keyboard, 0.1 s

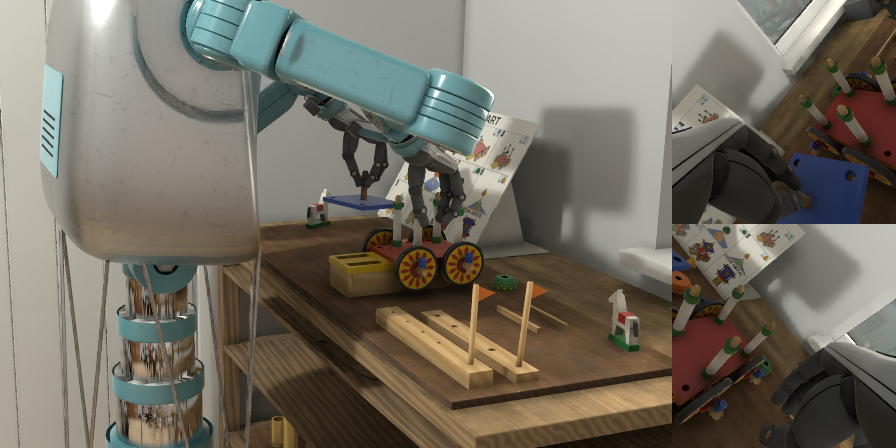R 163 383 1685, 3 100 0, 82 -2 57, 21, tips 15 29 124, 21 65 125, 4 65 125. L 58 374 1944, 1 100 0, -99 1 -12, 1, tips 15 -39 124, 21 -52 125, 4 -56 126. Base. Camera 1307, 0 23 97, 100 -2 0

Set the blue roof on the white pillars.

L> d9 r18 s10 e2 x1 index 0 1 -1 middle 0 1 -1
